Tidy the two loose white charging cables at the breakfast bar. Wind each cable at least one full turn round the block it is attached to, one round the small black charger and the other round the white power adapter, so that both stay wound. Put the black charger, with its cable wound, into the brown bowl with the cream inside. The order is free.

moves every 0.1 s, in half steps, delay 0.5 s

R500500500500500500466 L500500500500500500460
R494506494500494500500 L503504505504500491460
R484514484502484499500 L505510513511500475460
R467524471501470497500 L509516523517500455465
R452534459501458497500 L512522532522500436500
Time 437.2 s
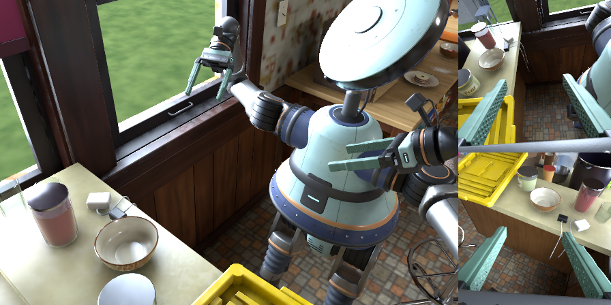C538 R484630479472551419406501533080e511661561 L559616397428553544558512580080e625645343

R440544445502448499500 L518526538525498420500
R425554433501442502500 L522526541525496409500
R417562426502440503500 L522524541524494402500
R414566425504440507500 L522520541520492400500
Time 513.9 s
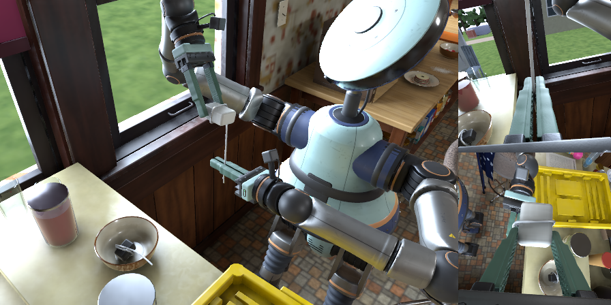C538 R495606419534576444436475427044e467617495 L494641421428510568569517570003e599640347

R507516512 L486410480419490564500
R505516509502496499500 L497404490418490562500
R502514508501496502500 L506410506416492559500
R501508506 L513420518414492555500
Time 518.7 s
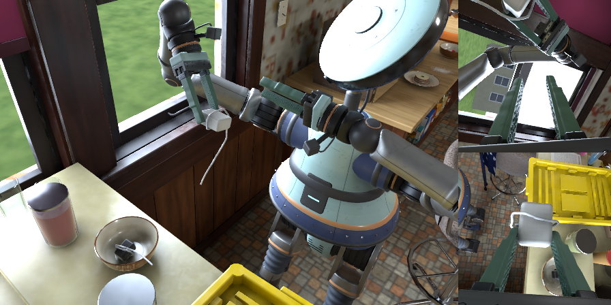C538 R492612422534576445437474426044e466621500 L521596432417487555485412456032e621615351

hold
hold
hold
hold
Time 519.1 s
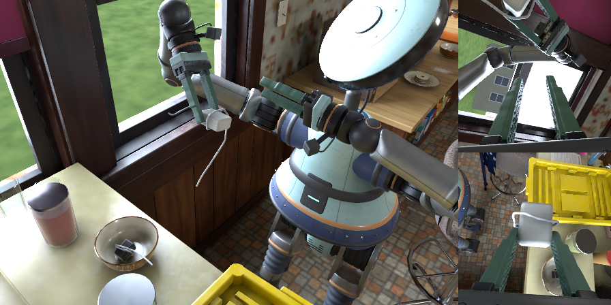C538 R492612422534576445437474426044e466621500 L521596432417487555485412456032e621615351

hold
hold
hold
hold
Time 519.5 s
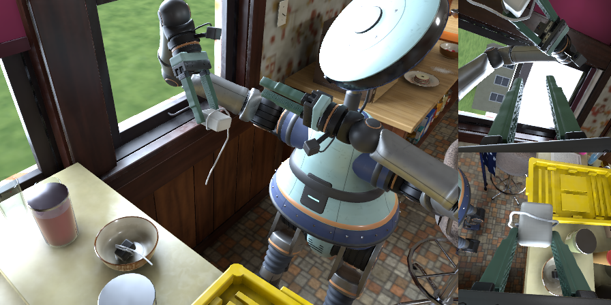C538 R492612422534576445437474426044e466621500 L521596432417487555485412456032e621615351

hold
hold
hold
hold
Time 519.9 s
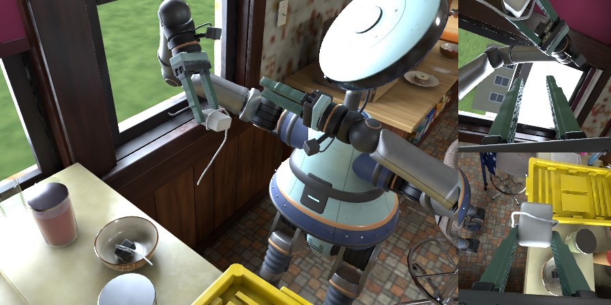C538 R492612422534576445437474426044e466621500 L521596432417487555485412456032e621615351

hold
hold
hold
hold
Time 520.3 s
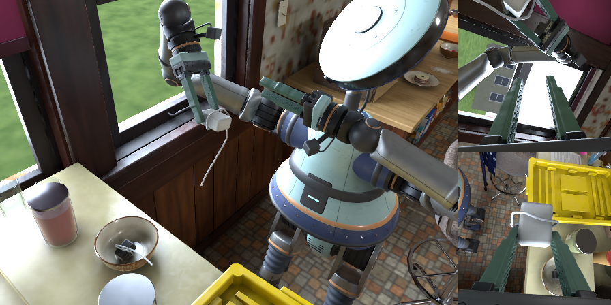C538 R492612422534576445437474426044e466621500 L521596432417487555485412456032e621615351

R482506506493506500500 L500500500500500500540
R462512513487516498500 L500500500500500500540
R434520523481528500500 L498500501500500500540
R414526528478538502500 L498500501500500500536
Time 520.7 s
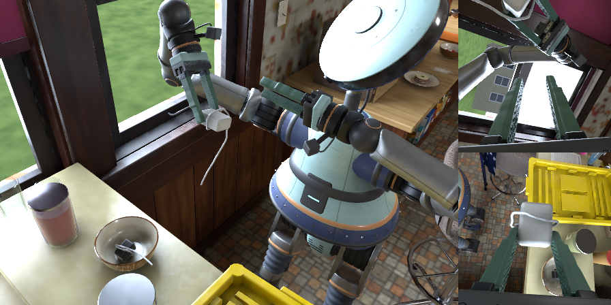C538 R492612422534576445437474426044e466621500 L521596432417487555485412456032e621615351

R395534534479554503500
R380536541482566506500
R378536545490570506500
R378534545497572506500
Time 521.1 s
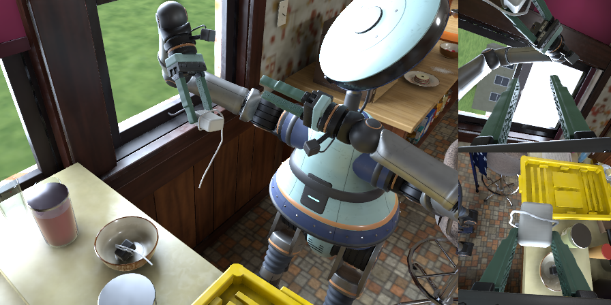C538 R484615425527571435429469436044e465627509 L521596432417487555485412456053e621615351

R383532541503572505500
R389530540507572500500
R395530539510574497500
R400530539513574495500e488478472
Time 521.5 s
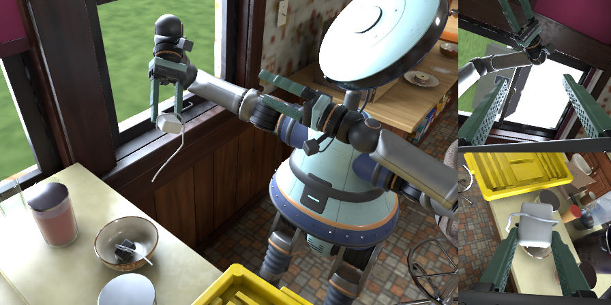C538 R459623433491562422411460478044e469639527 L521596432417487555485412456080e621615351

R405528535511574491500
R409528535508574490500
R415538534503574489500
R420550533498572489500
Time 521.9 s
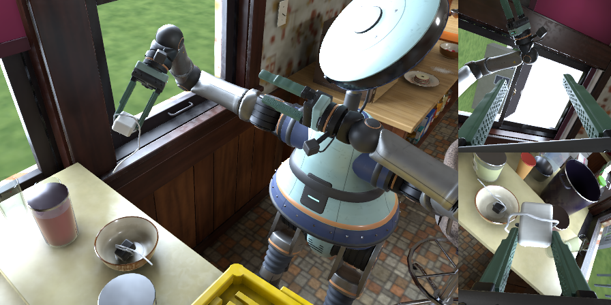C538 R435630443452565441412459525044e470641528 L521596432417487555485412456080e621615351

R433566533498556492500
R448580531497538495500
R467588527496520498500 L501500502
R483590519497506499500
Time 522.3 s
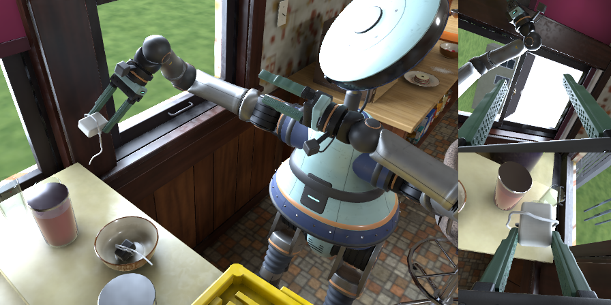C538 R418635450436571472431461561044e468637523 L521596432417487555485412456080e621615351

R501584502494500497500
R513578483487498494500
R522572471483500491500
R526570466481500488500
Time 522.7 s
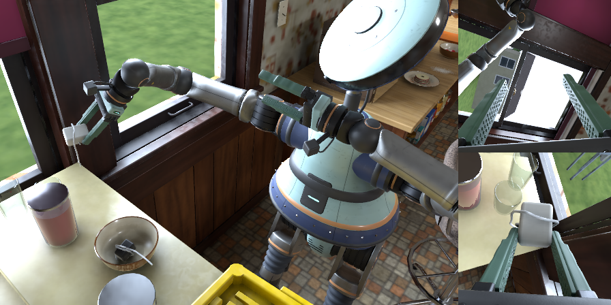C538 R405651457433574495456466583044e465638518 L521596432417487555485412456080e621615351

R530568461478500487500
R531562458477500488500
R528554460479500489500
R526548466482500490500
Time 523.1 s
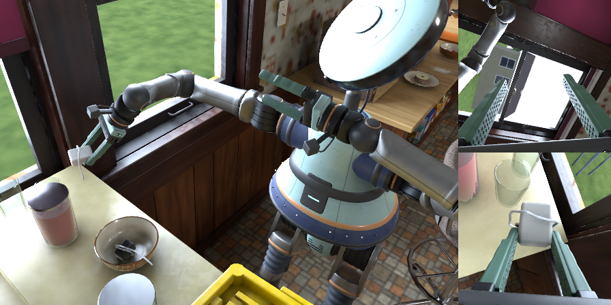C538 R406671455436576490456474586044e468645526 L521596432417487555485412456080e621615351

R522540471487498494500
R516534479491500496500
R511526487
R507522489500500500513
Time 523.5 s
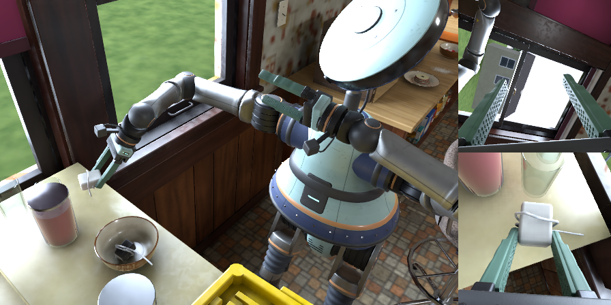C538 R412684447443579478455492589044e469647527 L521596432417487555485412456080e621615351

R504512495500498500500
hold
L500500500
hold
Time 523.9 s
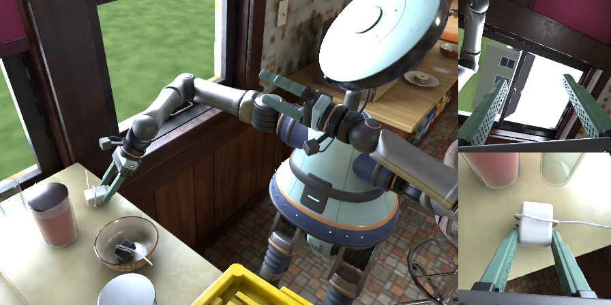C538 R415692442445579472455500589044e469649527 L521596432417487555485412456080e621615351

hold
R500500500
R504494502
R510480506
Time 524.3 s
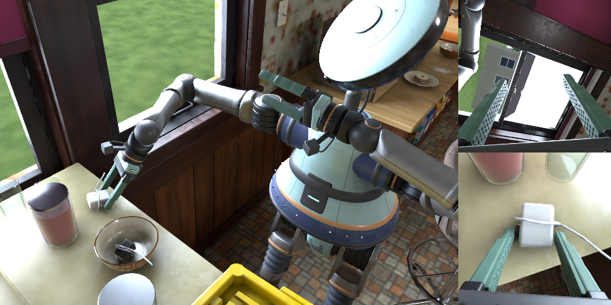C538 R416694441445579471454500589057e469649527 L521596432417487555485412456080e621615351

R521464511
R532448516
R543440521502500499523
R555436526502500496500
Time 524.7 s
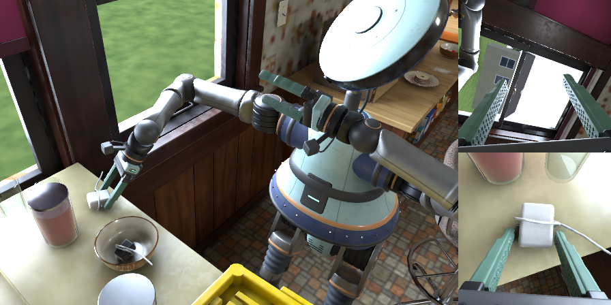C538 R416693442446579472454500589057e469649527 L521596432417487555485412456080e621615351

R560438527502500496500
R557446526502500496500
R551456523502500496500
R539466519502502496500
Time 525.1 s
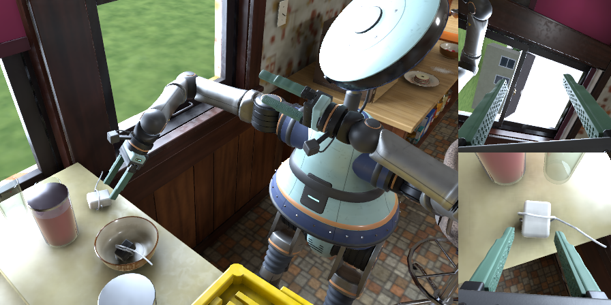C538 R423683445446579472454500589061e471648530 L521596432417487555485412456080e621615351

R530474512
R521482508502500496500
R512490505
R504496502
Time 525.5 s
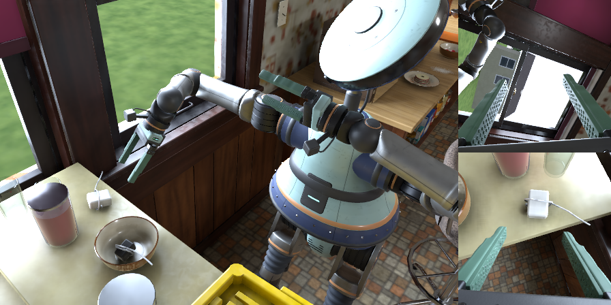C538 R434672450447580472454500589080e472647533 L521596432417487555485412456080e621615351

hold
R500500500
hold
hold
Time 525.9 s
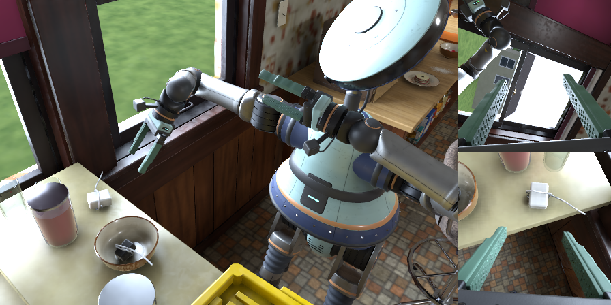C538 R440667452449582474454500589080e473646533 L521596432417487555485412456080e621615351

hold
hold
hold
hold
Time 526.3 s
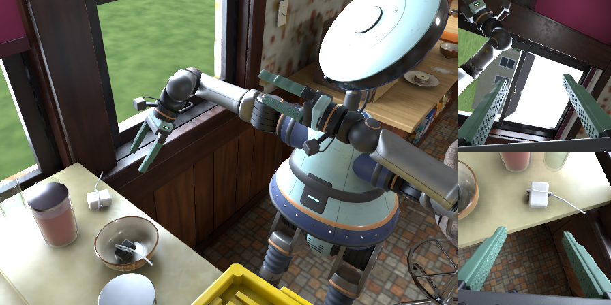C538 R440667452449582474454500589080e473646533 L521596432417487555485412456080e621615351

hold
hold
hold
hold
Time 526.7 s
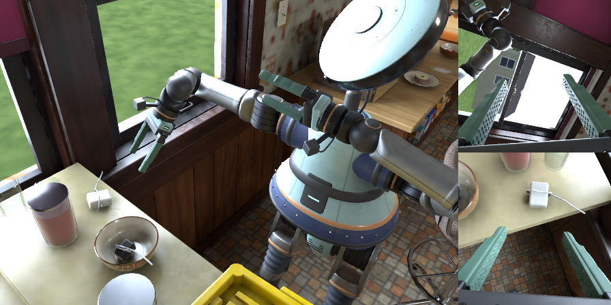C538 R440667452449582474454500589080e472646533 L521596432417487555485412456080e621615351

done
